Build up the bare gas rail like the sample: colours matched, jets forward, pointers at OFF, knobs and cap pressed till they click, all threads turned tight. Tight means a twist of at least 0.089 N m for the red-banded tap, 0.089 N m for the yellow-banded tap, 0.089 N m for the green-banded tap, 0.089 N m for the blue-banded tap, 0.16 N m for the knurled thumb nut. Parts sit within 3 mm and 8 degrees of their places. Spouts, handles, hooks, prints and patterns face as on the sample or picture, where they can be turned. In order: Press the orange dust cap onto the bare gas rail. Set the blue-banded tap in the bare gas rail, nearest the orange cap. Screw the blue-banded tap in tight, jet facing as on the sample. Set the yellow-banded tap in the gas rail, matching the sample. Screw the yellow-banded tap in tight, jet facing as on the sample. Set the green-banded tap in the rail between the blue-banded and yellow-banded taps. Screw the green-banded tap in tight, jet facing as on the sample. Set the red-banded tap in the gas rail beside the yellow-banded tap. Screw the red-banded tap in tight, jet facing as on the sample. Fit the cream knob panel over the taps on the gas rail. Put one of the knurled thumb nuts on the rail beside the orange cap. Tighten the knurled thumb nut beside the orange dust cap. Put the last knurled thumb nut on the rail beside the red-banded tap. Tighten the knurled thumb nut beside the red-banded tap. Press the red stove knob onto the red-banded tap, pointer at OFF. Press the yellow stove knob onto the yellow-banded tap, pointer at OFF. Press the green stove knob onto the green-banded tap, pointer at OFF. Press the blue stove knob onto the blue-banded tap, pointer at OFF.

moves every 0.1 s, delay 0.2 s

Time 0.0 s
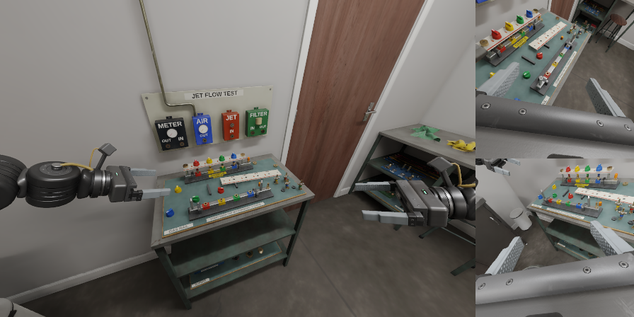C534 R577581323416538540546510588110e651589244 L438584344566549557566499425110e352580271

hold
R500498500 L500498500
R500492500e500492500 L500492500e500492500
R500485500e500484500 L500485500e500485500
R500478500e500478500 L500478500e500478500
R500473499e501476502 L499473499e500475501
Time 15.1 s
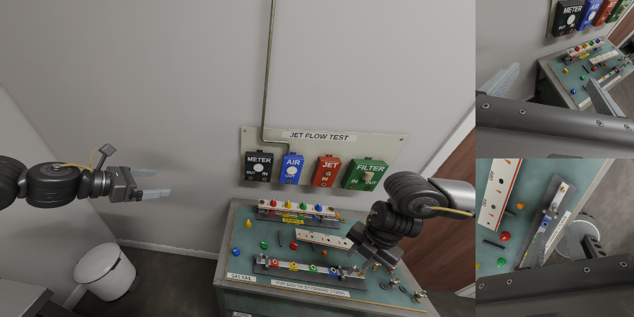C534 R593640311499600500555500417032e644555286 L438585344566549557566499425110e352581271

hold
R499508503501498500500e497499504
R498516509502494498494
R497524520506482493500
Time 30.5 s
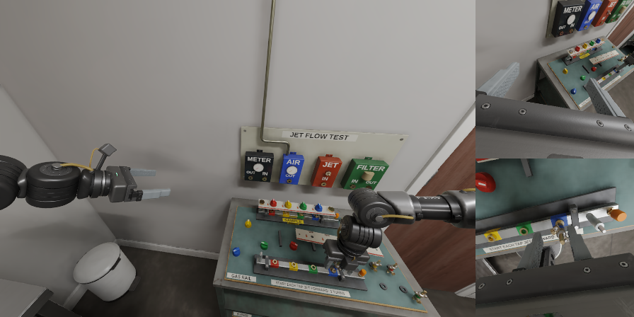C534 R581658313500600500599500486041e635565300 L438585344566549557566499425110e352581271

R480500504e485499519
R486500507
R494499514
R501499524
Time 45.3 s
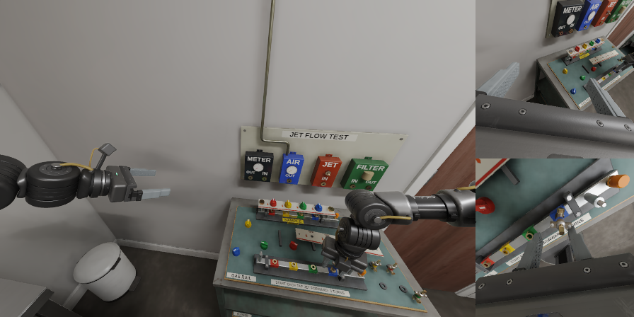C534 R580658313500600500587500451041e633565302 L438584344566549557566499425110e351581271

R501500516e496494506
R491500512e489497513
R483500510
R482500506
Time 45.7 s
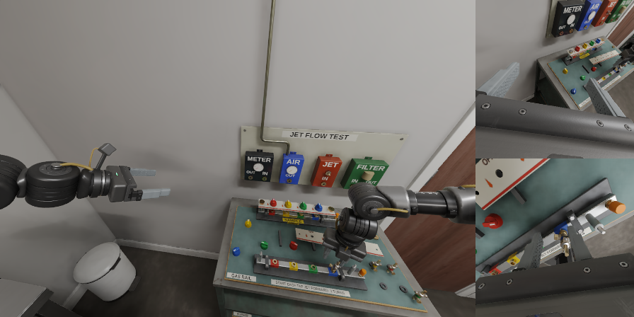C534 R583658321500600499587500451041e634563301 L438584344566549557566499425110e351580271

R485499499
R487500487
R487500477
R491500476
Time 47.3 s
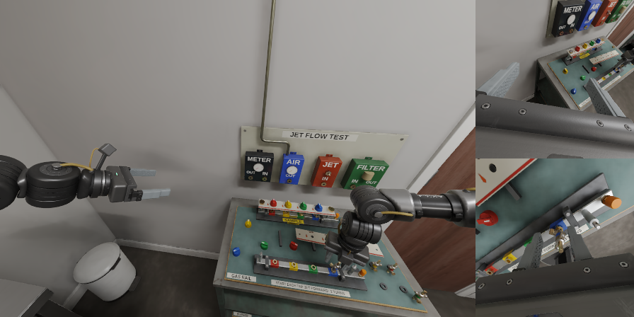C534 R584659317500600500587500451041e636564299 L438585344566549557566499425110e352581271

R500500500
R500500500500502500500
R500500500500512500500
R500500500500526500500e500498501
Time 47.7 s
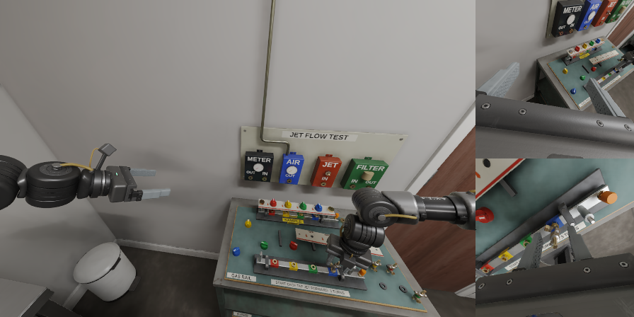C534 R584659315500600500587500451041e637564298 L438584344566549557566499425110e352581271

R500500500500540500500
R500499500500551500500
R500499500500556500500
R500500500500557500500e500500500
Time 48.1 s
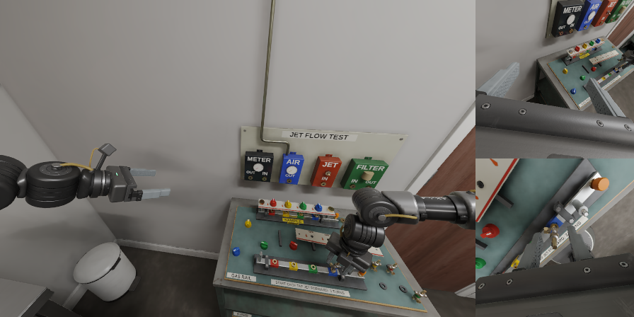C534 R584659315500600500566500425041e636564299 L438584344566549557566499425110e351581271

R500501499500556500500
R500500500500557500500
R500500500500557500500e501499500
R500499500500555500500
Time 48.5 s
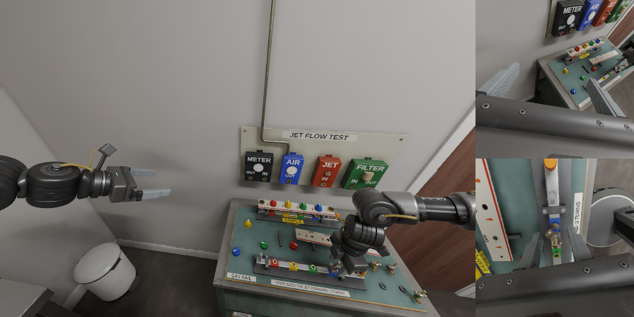C534 R584659315500600500503500400041e636565298 L438585344566549557566499425110e352581271

R500500500500547500500
R500500500500537500500
R500500500500521500500
hold
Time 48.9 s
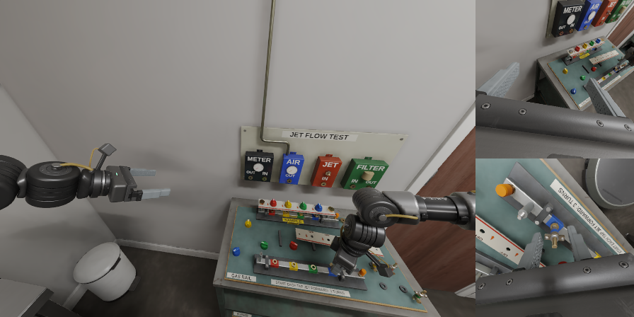C534 R584658315500600500432500427041e637565298 L438584344566549557566499425110e352581271

R500500500500501500500
hold
hold
R500499500500502500500
R500498500500504500480
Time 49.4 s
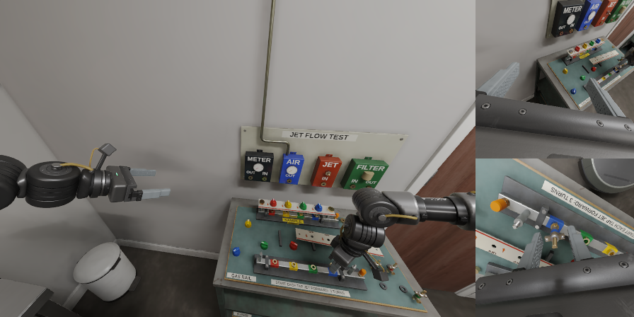C534 R584659315500600500415500447041e637565298 L438584344566549557566499425110e352581271

R500498500500504500500
hold
hold
hold
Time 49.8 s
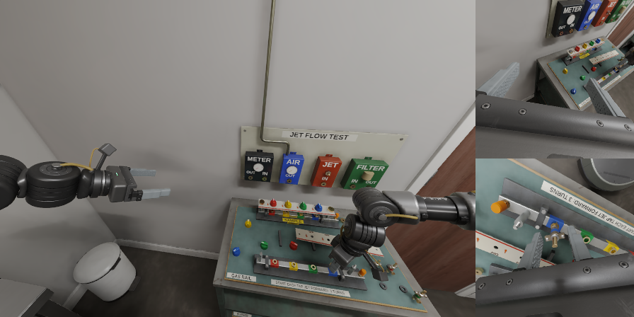C534 R584658315500600500413500450034e637565298 L438584344566549557566499425110e352581271

hold
R500500500500498500500
R500500500500489500490
R500500500500477500500e499498501
R500500500500463500500
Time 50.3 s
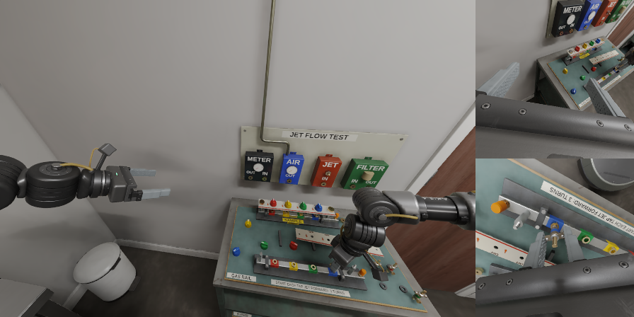C534 R584658315500600500413500450029e637565298 L438584344566549557566499425110e352581271

R500500500500455500500
R500500500500450500500
R500499500500449500500e501497500
R500499500500449500500
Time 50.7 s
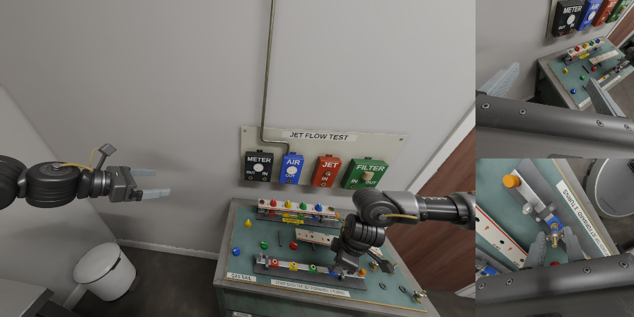C534 R584658315500600500452500412029e637565298 L438584344566549557566499425110e352581271

R500499500500449500500
R500499500500449500500
R500499500500450500500e500496501
R500499500500450500500
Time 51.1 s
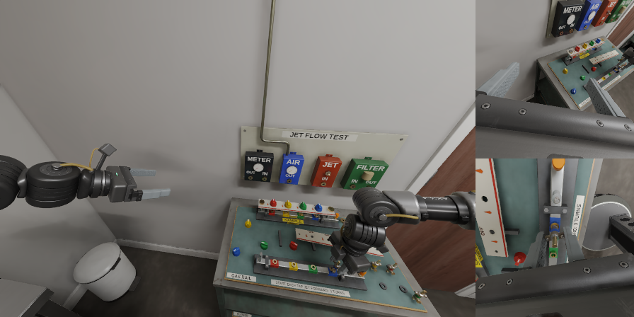C534 R584658315500600500523500403029e637564298 L438584344566549557566499425110e352581271

R500499500500449500500
R500498500500450500500
R500498500500452500500
R500498500500462500500
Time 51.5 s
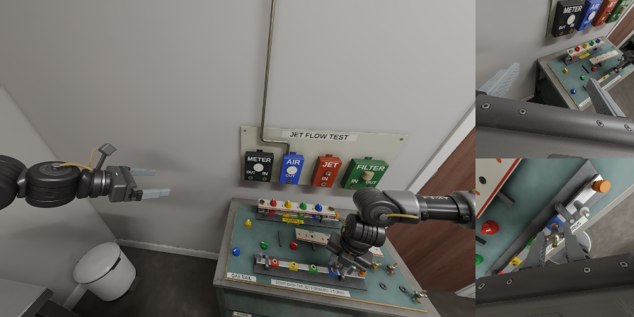C534 R584658315500600500581500441029e637564298 L438584344566549557566499425110e352581271

R500498500500473500500
R500498500500482500500
R500498500500487500500
R500499499500492500500
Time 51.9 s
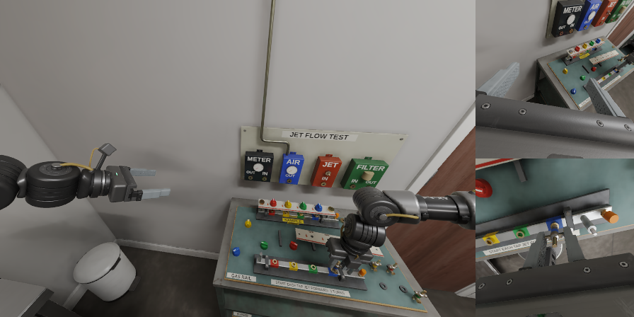C534 R584658315500600500599500487029e637564298 L438584344566549557566499425110e351581271

hold
R500500500
hold
R500499500
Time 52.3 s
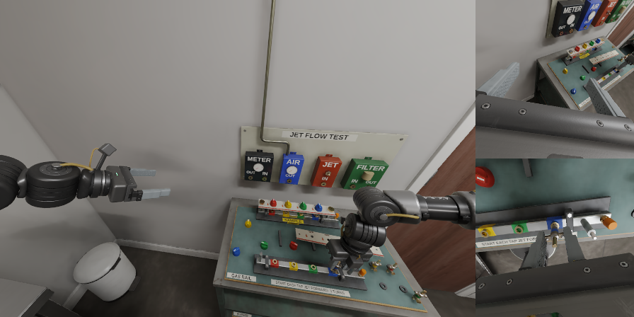C534 R584658315500600500600500496029e637564298 L438584344566549557566499425110e352581271

R500497500
R500495500500502500500
R500496500500511500500e501495500
R500498499500522500500e499496501
R500499499500535500500
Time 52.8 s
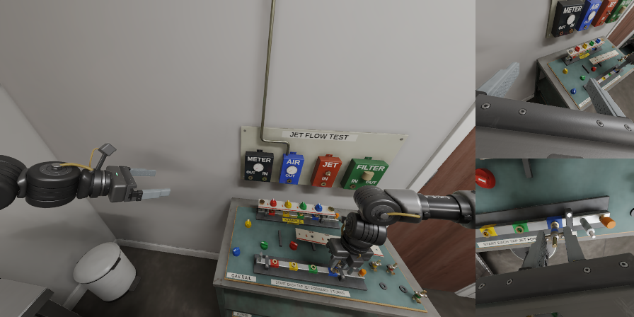C534 R584656315500600500600500494029e637564298 L438584344566549557566499425110e352581271

R500499500500543500500
R500499500500546500500
R500500500500547500500
R500500500500549500500e499499501
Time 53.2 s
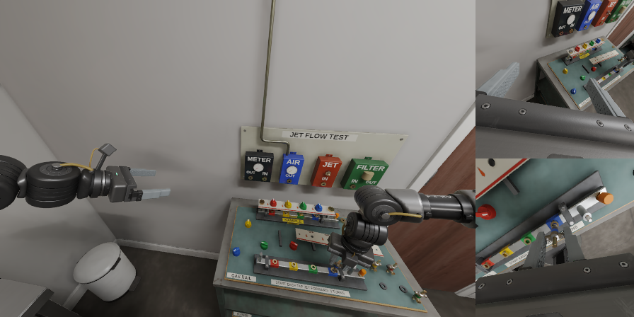C534 R584656315500600500584500446029e637563298 L438584344566549557566499425110e352581271

R500500500500547500500
R500499500500540500500
R500500499500530500500
R500500499500517500500
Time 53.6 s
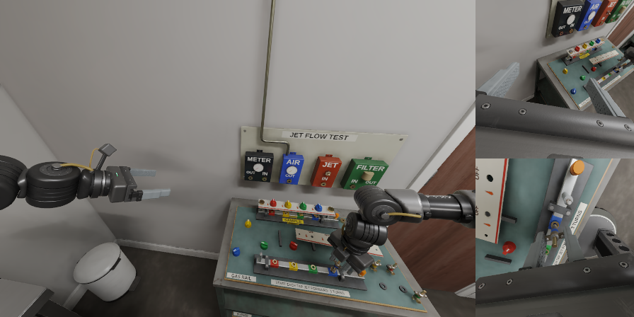C534 R584656315500600500533500406029e637563298 L438585344566549557566499425110e352581271

R500500500500507500500
hold
hold
R499503500
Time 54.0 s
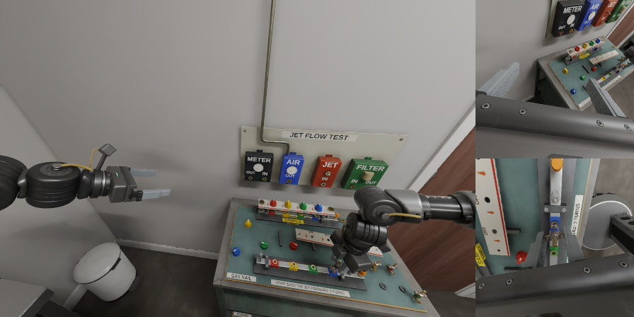C534 R584656315500600500512500401029e637563298 L438585344566549557566499425110e352581271

R499506500
R500506500
R500504500
hold
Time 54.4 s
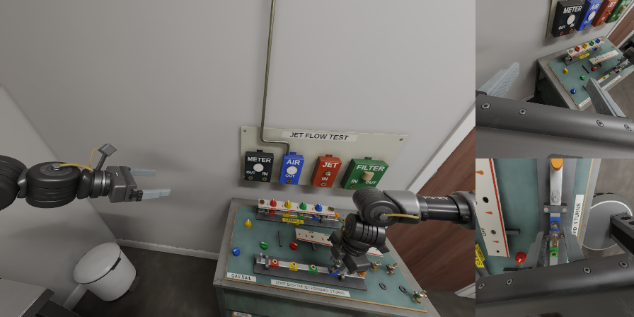C534 R584658315500600500512500401029e637564298 L438585344566549557566499425110e352581271

hold
hold
R500502500500500500512
hold
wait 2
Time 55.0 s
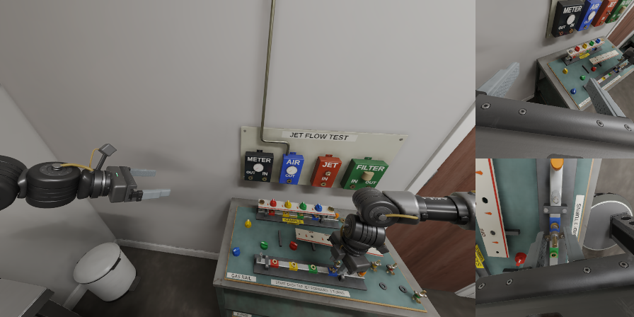C534 R584658315500600500512500401029e637565298 L438585344566549557566499425110e352581271

R500500500500498500500
R500499500500490500500
R500499499500481500500
R500500499500476500500e500496501
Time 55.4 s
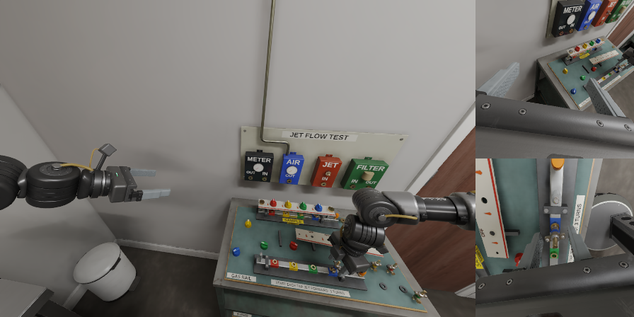C534 R584659315500600500513500401041e637565298 L438585344566549557566499425110e351581271

R499500499500477500500
R492499497500486500500
R485499495500494500500
R481500498
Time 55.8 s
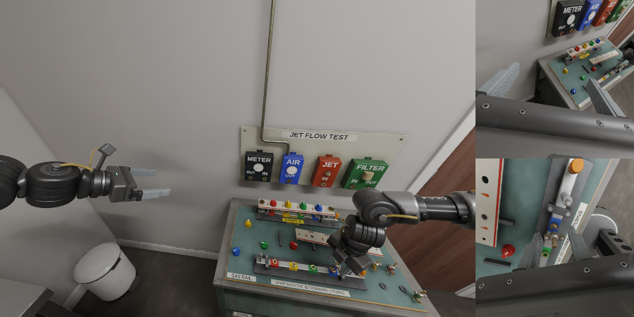C534 R584658315500600500541500409041e636564299 L438584344566549557566499425110e352581271

R483500505
R488500516
R493500523
R498500521
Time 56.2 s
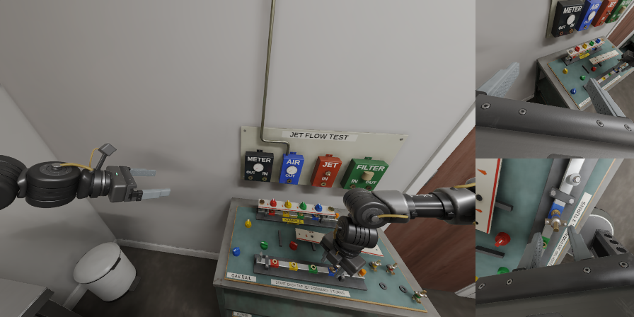C534 R578658315500600500546500411041e632564304 L438584344566549557566499425110e352581271

R504500515
R515500512
R523499512
R522499508
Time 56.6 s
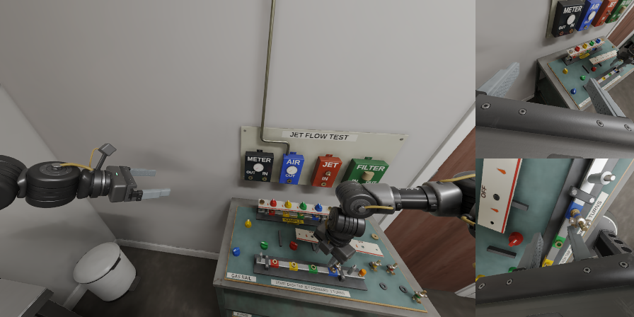C534 R576658323500600500546500411041e629564307 L438584344566549557566499425110e352581271

R516500500
R511501490
R509500483
R505500483
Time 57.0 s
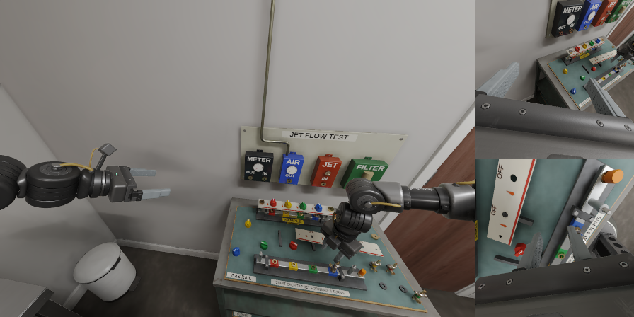C534 R584658326500600500546500411041e634564302 L438584344566549557566499425110e351581271

R499500486
R487500487
R476500487e487500517
R476500492e485499519
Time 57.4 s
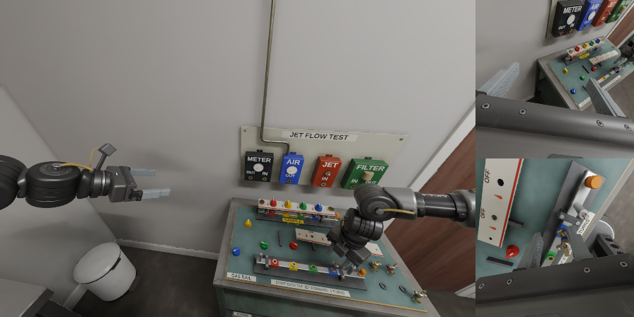C534 R586658320500600501546501411041e637564298 L438584344566549557566499425110e351581271

R483499500
R489499510
R491500516
R496500517
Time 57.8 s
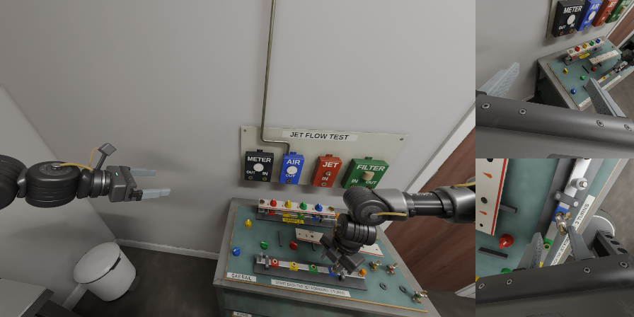C534 R579658316500600500546500411041e632564304 L438584344566549557566499425110e352581271

R501500514
R513500513
R524500513
R524500508
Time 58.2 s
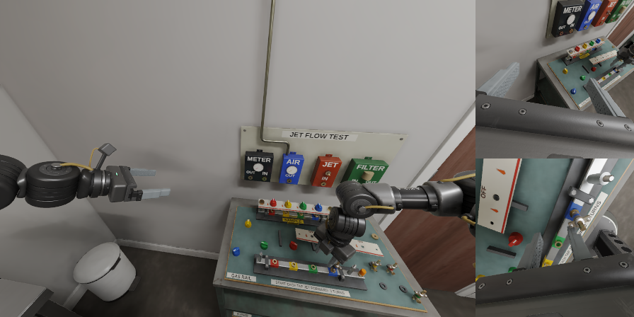C534 R576658323500600500546500411041e629564307 L438584344566549557566499425110e352580271

R516500499
R511500490
R509500483
R505500482
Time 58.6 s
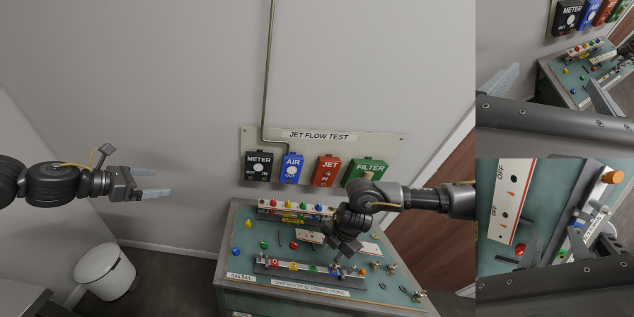C534 R584658326500600500545500411041e633563302 L438584344566549557566499425110e351581271

R499500485
R487500487
R476500487
R476500493e485499519
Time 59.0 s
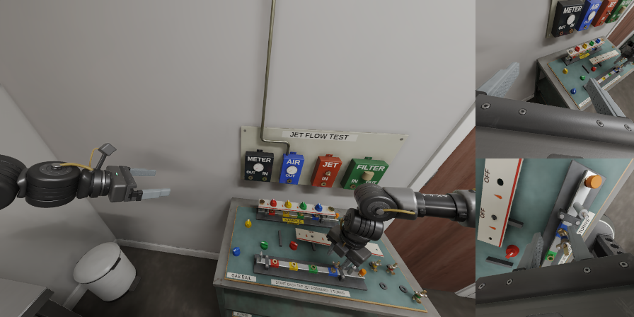C534 R587658320500600500546500411041e637564298 L438584344566549557566499425110e352581271

R484499500
R489499510
R491500516
R495500517
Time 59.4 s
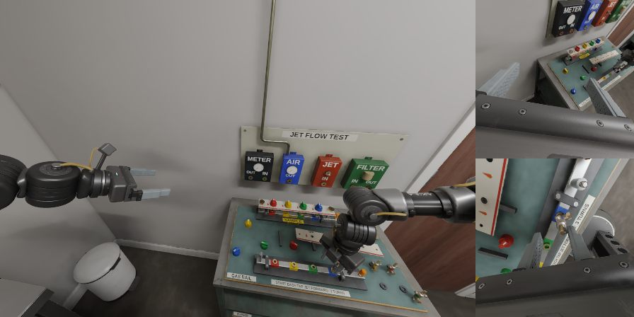C534 R579658317500600500546500411041e632564304 L438584344566549557566499425110e352581271

R501500514
R513500513
R524500513
R524500508
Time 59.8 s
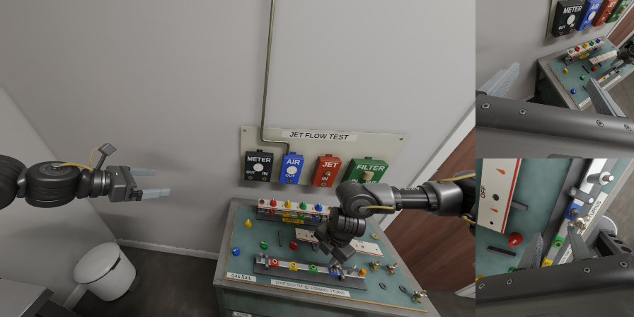C534 R576658322500600500545500411041e629564307 L438584344566549557566499425110e351581271

R516500499
R511500490
R509499483
R505500483
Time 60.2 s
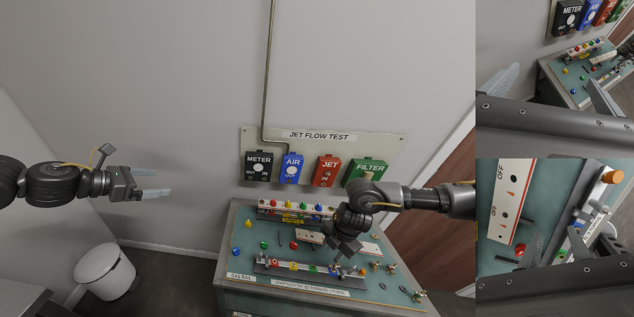C534 R584658326500600500545500411041e633563302 L438584344566549557566499425110e351581271

R499500486
R487500487
R478500486
R488500489
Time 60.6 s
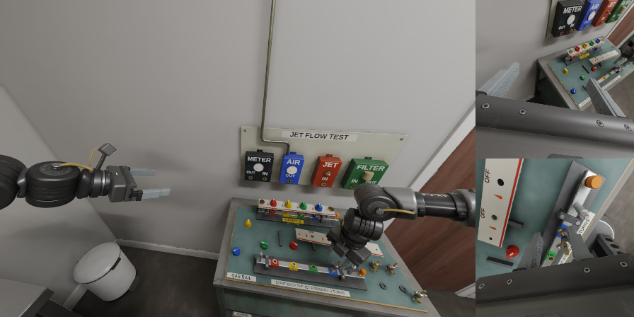C534 R586658320500600500546500411041e637564298 L438584344566549557566499425110e351581271

R506499494
R512500497
hold
hold
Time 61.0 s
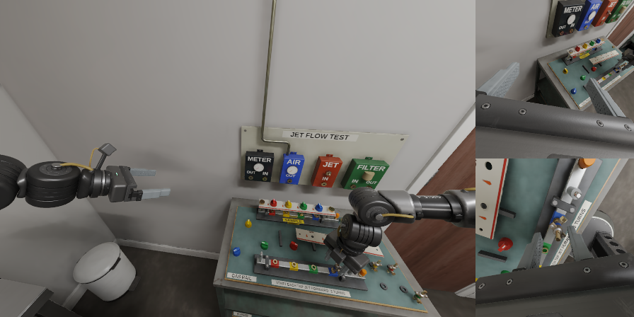C534 R583658315500600500546500411041e636564299 L438584344566549557566499425110e352580271

hold
hold
hold
R501500500500488500500e501495501
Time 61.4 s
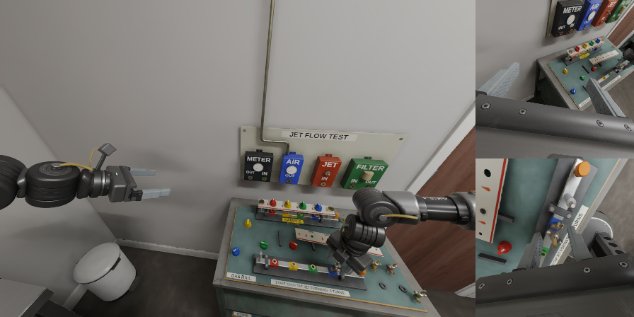C534 R584658315500600500546500411041e636564298 L438584344566549557566499425110e351581271

R501500500500473500500
R500499500500458500500
R499500500500450500500
R500500500500445500500
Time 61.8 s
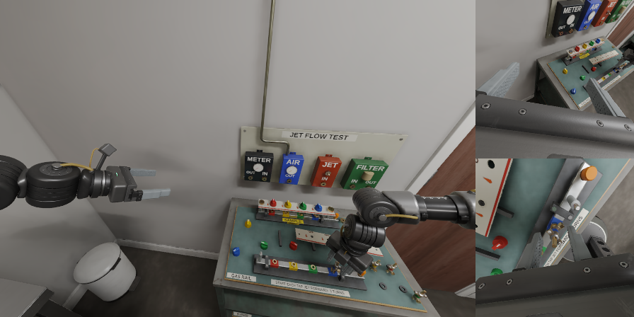C534 R584659315500600500555500416041e636564299 L438584344566549557566499425110e351581271

R500500500500444500500
R500500500500443500500e501497501
R500500500500443500500
R500499500500444500500
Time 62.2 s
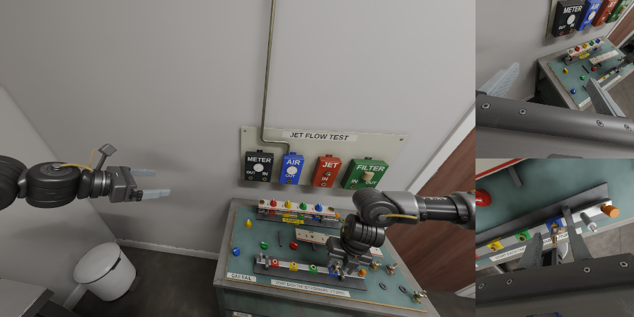C534 R584658315500600500598500482041e637564298 L438585344566549557566499425110e352581271

R500499500500445500500
R500500499500454500500
R500500500500464500500e499496502
R500500500500479500500
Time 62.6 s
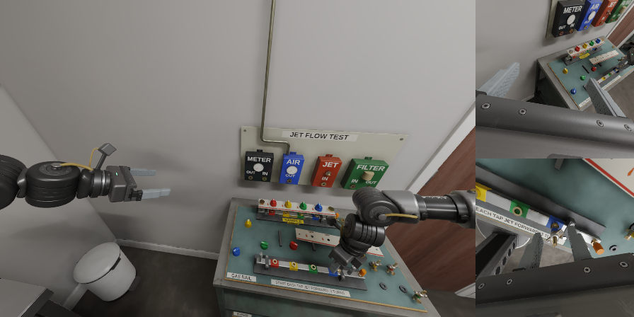C534 R584658315500600500582500557041e637564298 L438584344566549557566499425110e352581271

hold
hold
hold
R500501500500497500500
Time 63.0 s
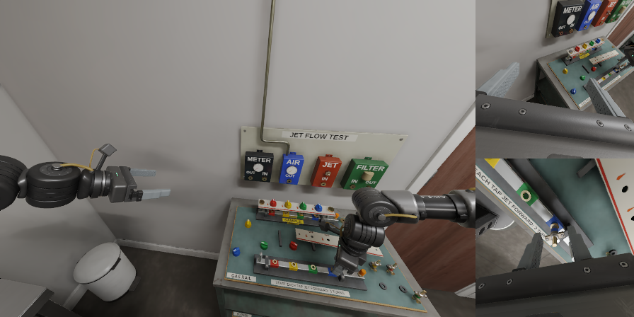C534 R584658315500600500557500582041e636563299 L438585344566549557566499425110e352581271

R500502500500494500484
R500501500500495500500
hold
hold
